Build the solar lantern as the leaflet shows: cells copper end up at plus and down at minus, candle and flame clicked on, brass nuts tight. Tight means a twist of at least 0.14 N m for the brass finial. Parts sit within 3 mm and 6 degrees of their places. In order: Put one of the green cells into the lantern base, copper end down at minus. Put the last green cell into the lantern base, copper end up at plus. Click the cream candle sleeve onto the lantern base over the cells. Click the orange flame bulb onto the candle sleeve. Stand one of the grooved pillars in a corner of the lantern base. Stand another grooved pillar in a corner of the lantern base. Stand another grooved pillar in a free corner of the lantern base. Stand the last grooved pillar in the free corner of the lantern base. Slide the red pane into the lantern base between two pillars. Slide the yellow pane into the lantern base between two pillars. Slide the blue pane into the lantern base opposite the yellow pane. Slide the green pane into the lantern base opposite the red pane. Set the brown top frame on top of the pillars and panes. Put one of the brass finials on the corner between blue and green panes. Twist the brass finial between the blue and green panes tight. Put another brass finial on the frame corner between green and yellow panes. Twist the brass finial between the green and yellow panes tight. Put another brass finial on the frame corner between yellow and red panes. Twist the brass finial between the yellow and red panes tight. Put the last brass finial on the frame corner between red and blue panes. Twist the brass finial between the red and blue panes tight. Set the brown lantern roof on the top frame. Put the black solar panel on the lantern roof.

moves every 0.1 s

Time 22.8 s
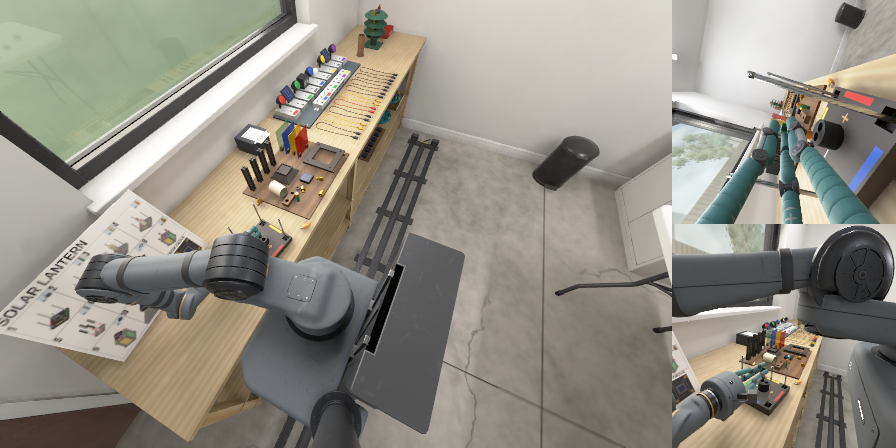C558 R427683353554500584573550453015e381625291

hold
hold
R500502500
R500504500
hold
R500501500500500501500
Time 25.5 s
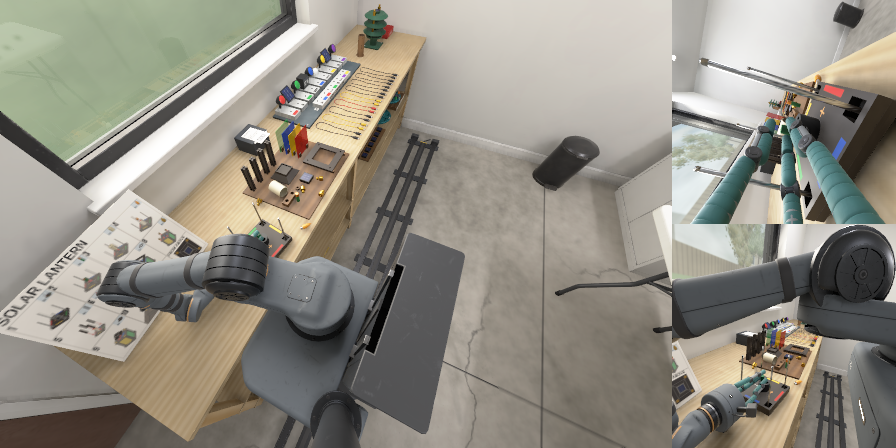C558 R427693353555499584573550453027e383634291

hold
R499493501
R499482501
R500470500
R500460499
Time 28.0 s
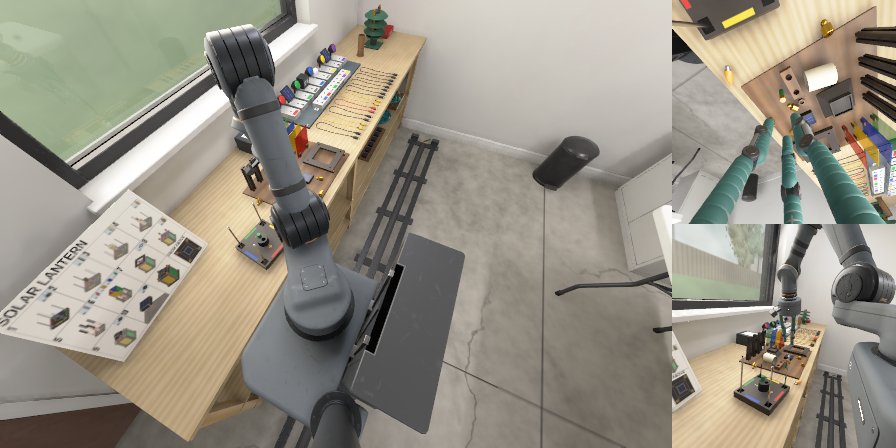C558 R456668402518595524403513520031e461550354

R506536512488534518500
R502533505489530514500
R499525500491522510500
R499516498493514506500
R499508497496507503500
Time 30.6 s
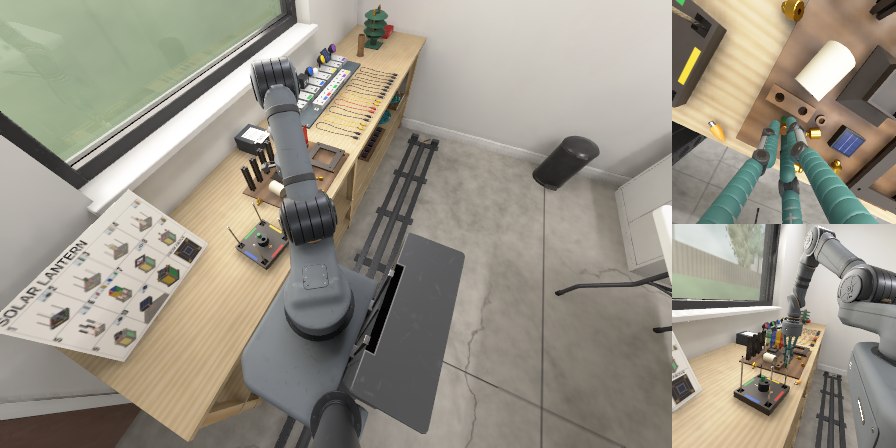C558 R457697405499600500424500565013e467571378

hold
hold
R500493500
R500485500
R500476499500498500500
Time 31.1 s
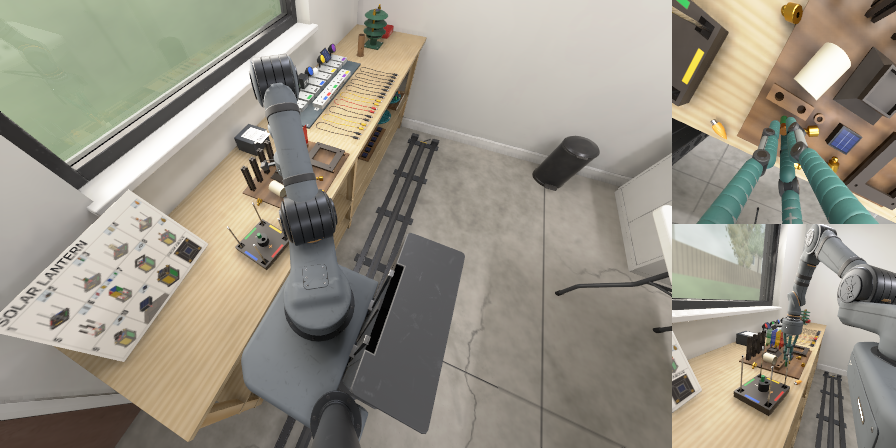C558 R458695405499600500424499565012e467569376

R499470496500495500500
R493469484500487500500
R486471470500479499500
R479475459500473499500
R476480452499470499500
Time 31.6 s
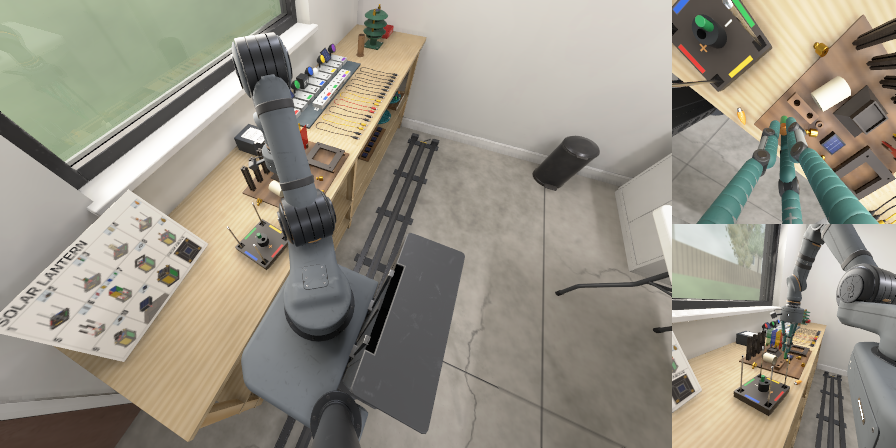C558 R452678394499600501408499540012e465555362

R475485448498469500500
R474488447498469500500
R474492446499470500500
R474497446499470500500e486491470
R476503450499471500500e485497477
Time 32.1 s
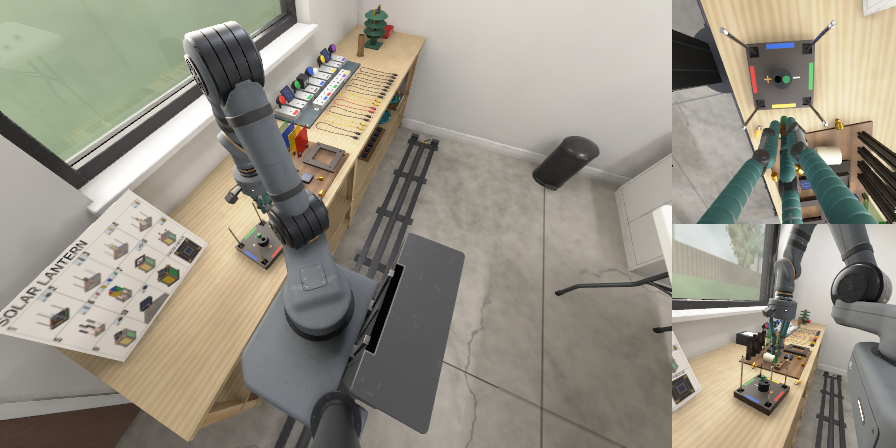C558 R438672365500600501401500483012e457546343

R480508458499475500500e485502485
R487511473499482500500e488506494
R493512487499489500500e492509501
R497508496498495501500
R499503499499498501500
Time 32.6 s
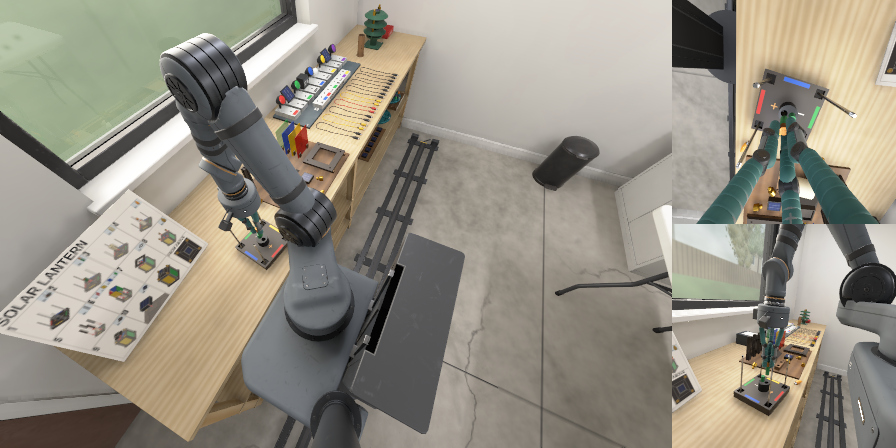C558 R432677352500600500411500455012e452549340

hold
hold
hold
hold
R501506501
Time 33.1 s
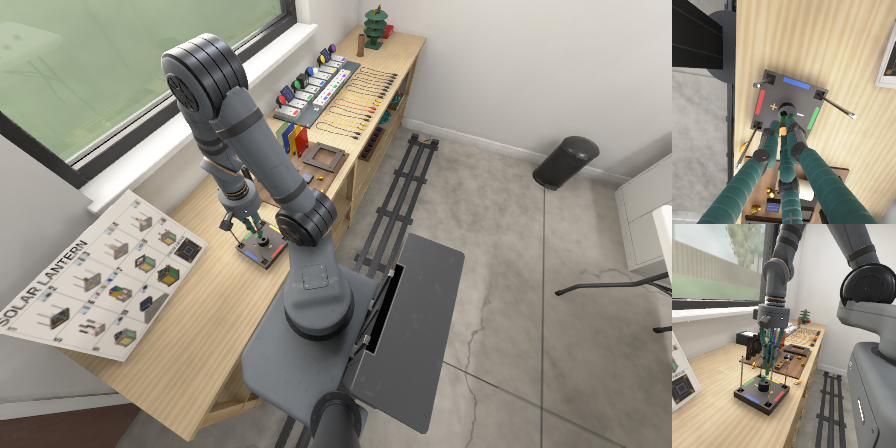C558 R432677352500600500411500454012e452549340

R501512501499500500500e496510508
R501514501e497512508
R501513501e497509506
R500508500e499507503
hold
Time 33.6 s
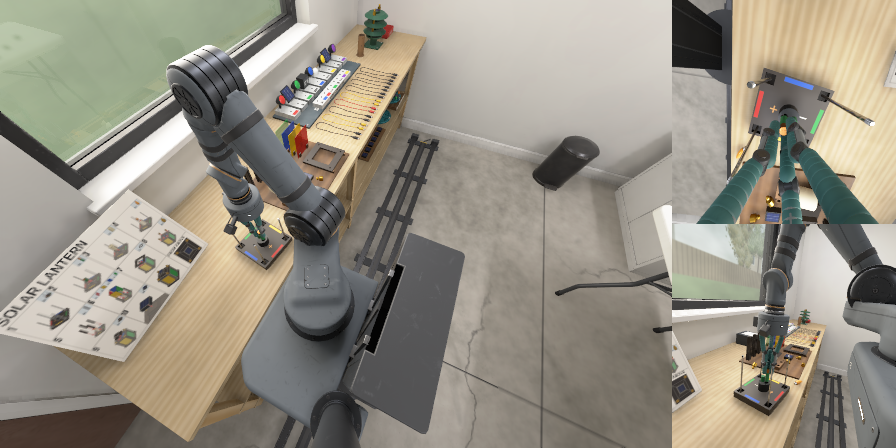C558 R432683352500600499411500454012e449554343

hold
R500500500
hold
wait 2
R500501500
R500502501
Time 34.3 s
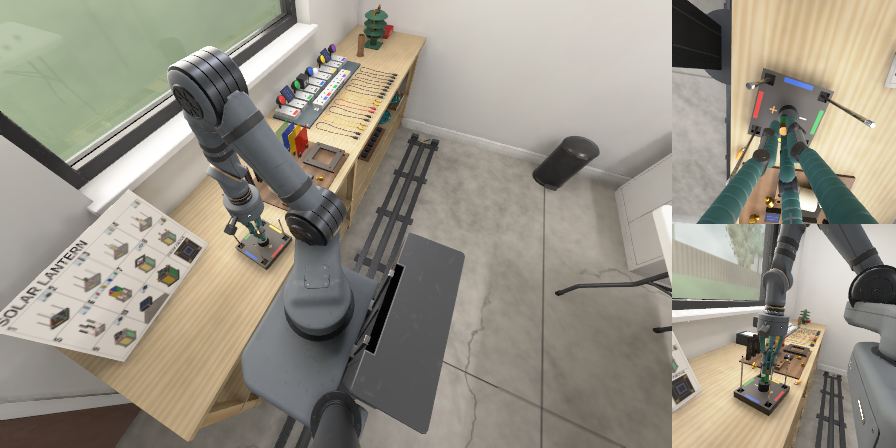C558 R432684352500600499411499454012e449554343

hold
R500501500
R501503500
R501505500
R500506500
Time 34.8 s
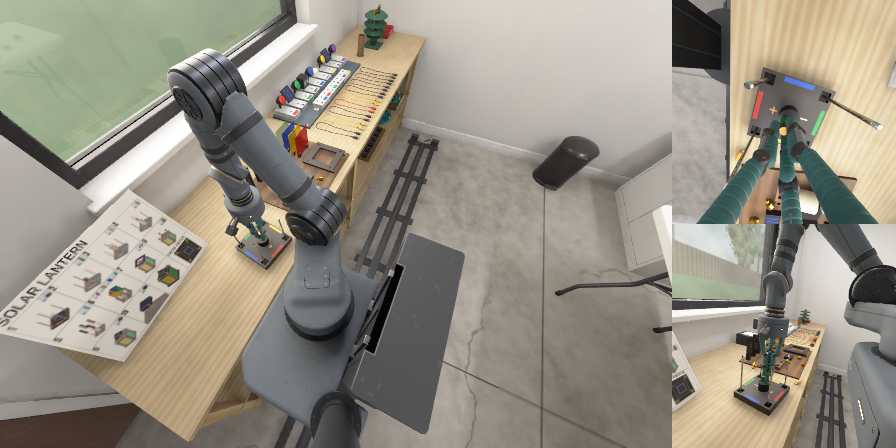C558 R432685352500600499411499454012e448555344

R499506500
R500504500
hold
hold
R500507500
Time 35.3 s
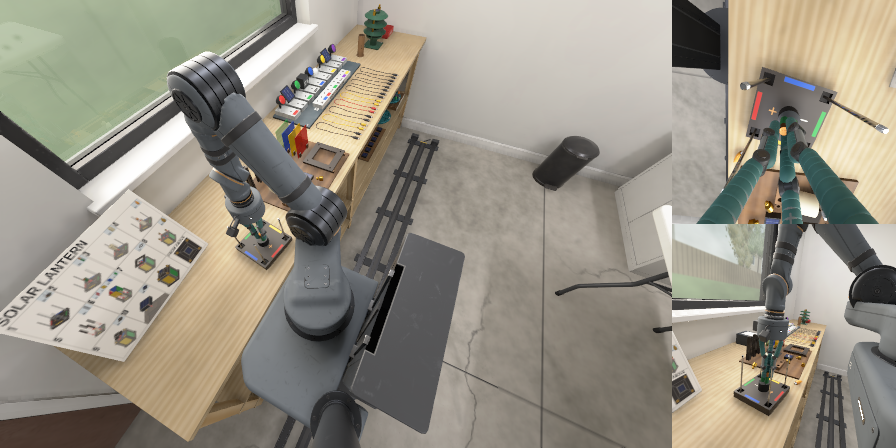C558 R432687352500600499411499454012e447556345

R500513500
R500515500e495513504
R500512500e496511503
R501506500500500500500e500505501
R500502500
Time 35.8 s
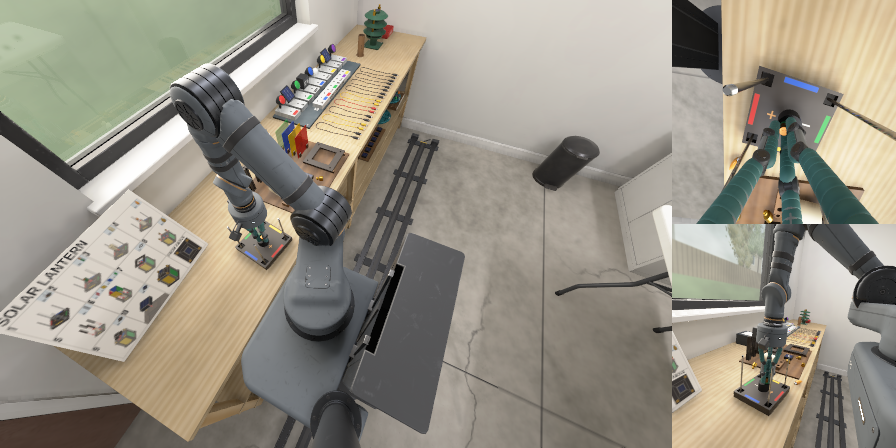C558 R432693352500600499411500454012e445561347

hold
hold
R500502500500500500510
hold
hold
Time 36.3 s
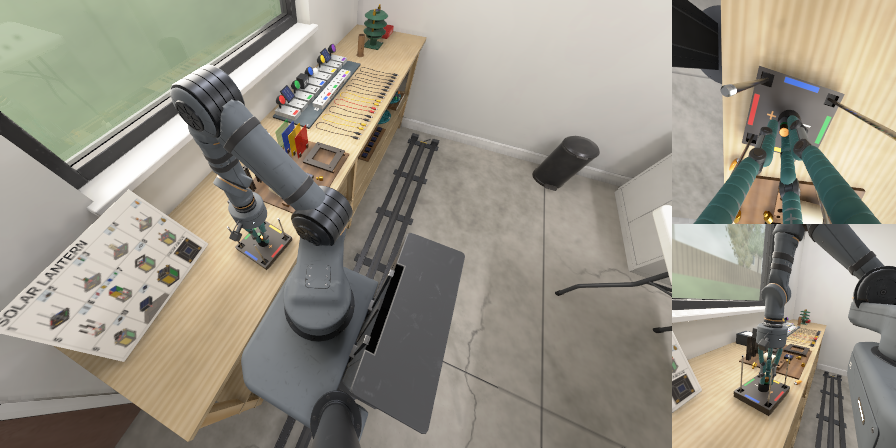C558 R432693352500600499411500454022e445562346

hold
hold
hold
R500493500
R500484500
R500474499
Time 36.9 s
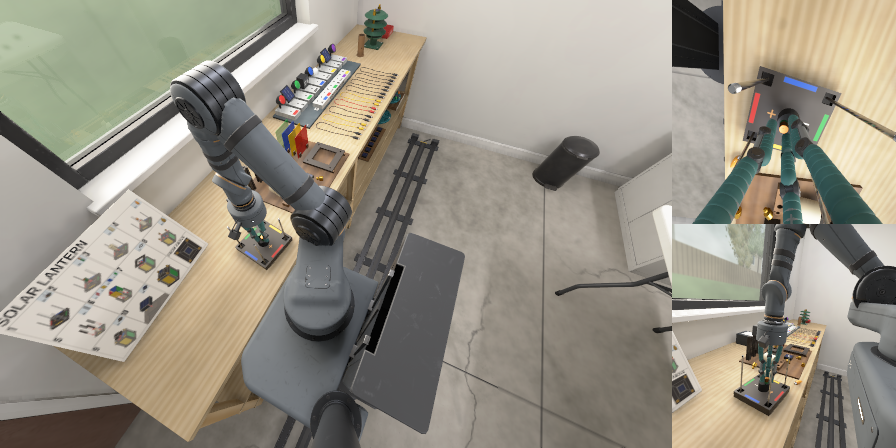C558 R432690352500600499411499454022e447559345

R500465500
R500457500
R501453501500501499540
R501459507500505499540
R500469515500509499540
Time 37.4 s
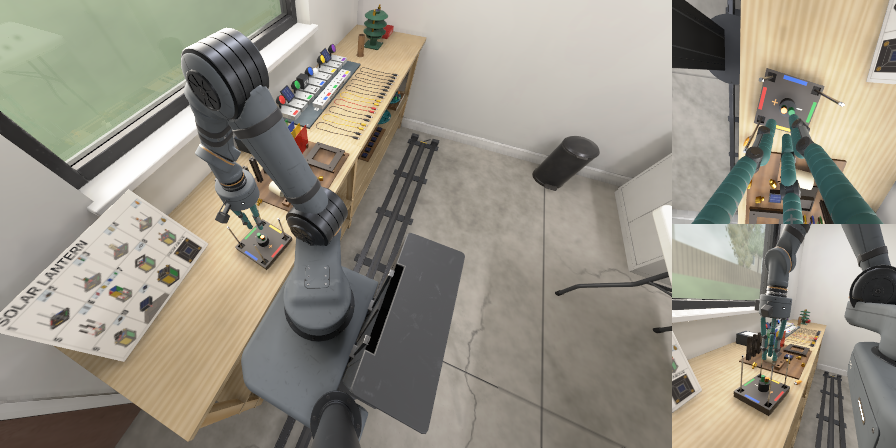C558 R432670353500600500410499456025e462545337

R499478531499514499540
R499484546499519500539
R500491555500522500500
R500497557501522499500
R499503557501522499500
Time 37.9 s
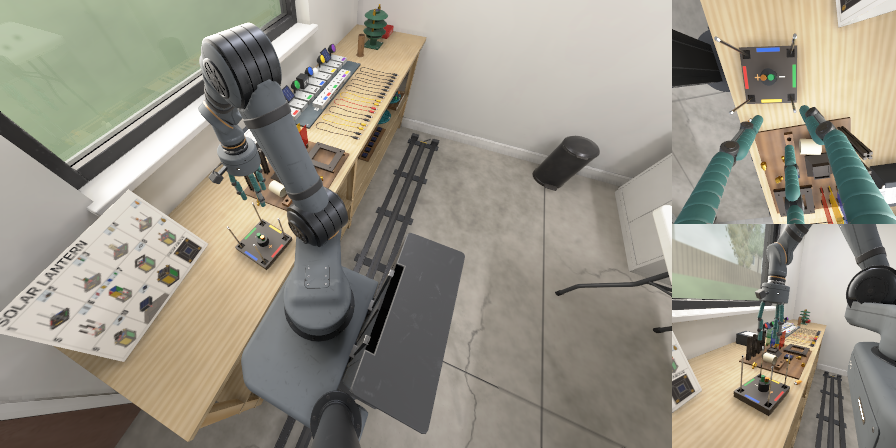C558 R432660377500600498400500491071e463548346

R499507558501522500500
R499512558502523500500
R500517556502522500500
R499524552502522500500
R499530548502522500500
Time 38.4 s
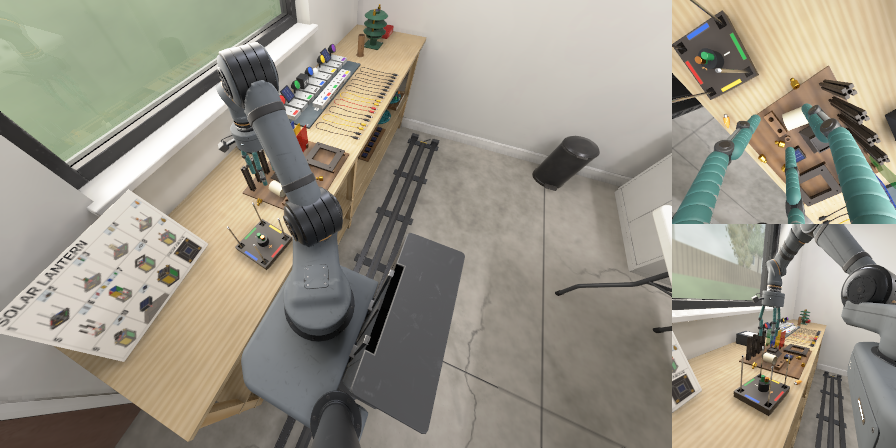C558 R432667407500600498405501532074e458562366

R499535538502520500500
R500536526502517500500
R499528513502512500500
R499518505502508501500
R499509501
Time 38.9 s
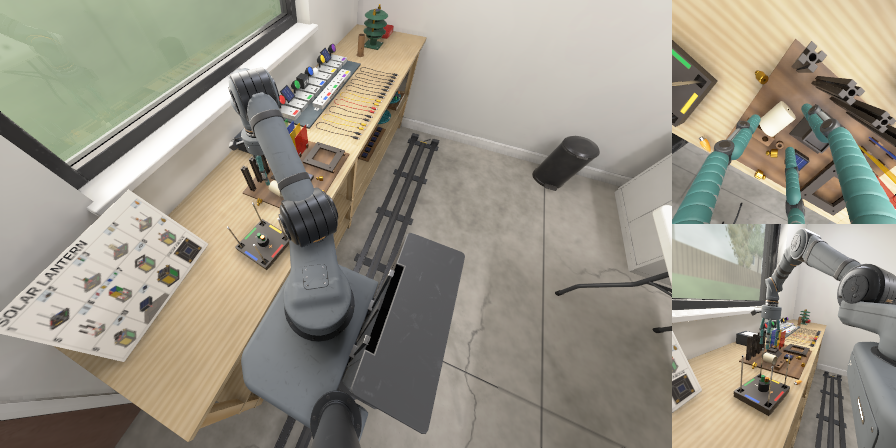C558 R432683419500600499418500557074e455576376

R500504500501501500500
hold
R499501501500500500500
hold
R500500500
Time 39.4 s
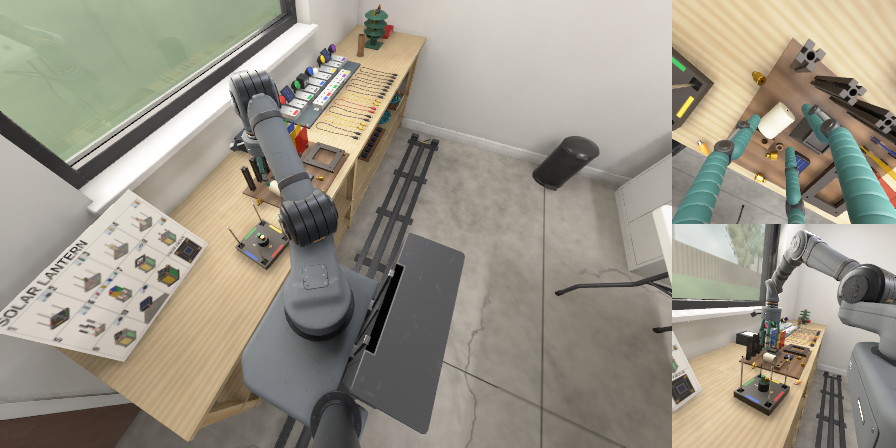C558 R432684420500600500419500558074e454577377

hold
hold
R500505500
R500511500
R500519501e501514505
R500525501
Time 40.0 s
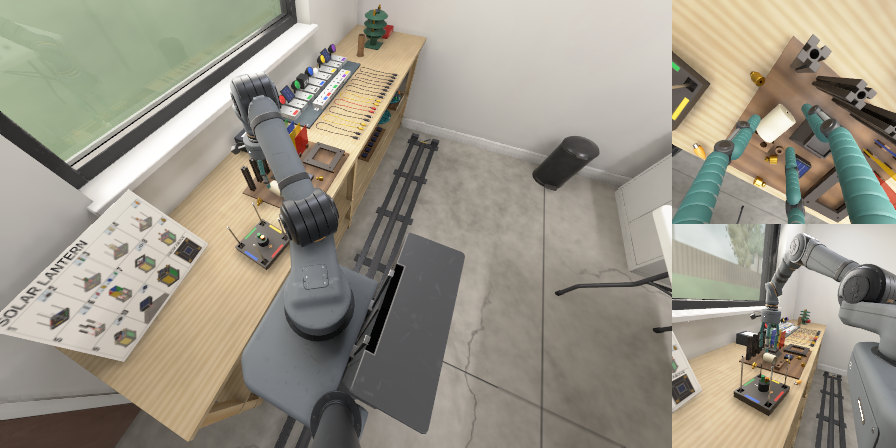C558 R431687420500600500419500558074e454580378

R501526501
R500524500
R500518500
R500512500
hold
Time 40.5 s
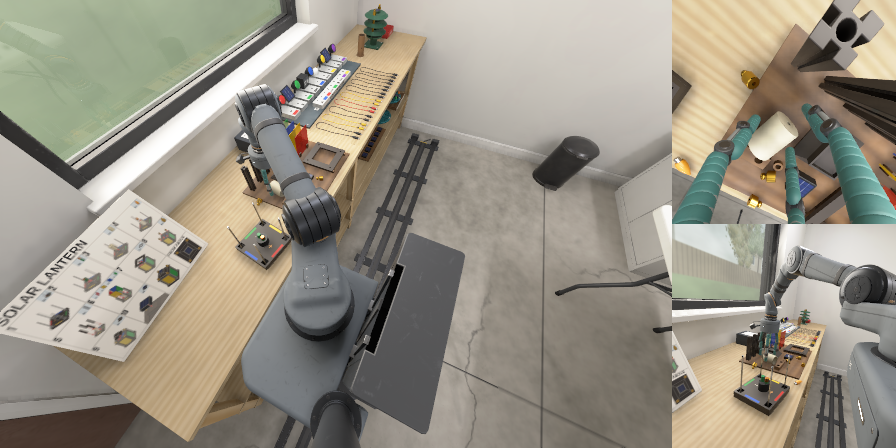C558 R432700420500600500419500558074e453588381

hold
hold
R500500500
R500500500500500500460
R500500500500500500460
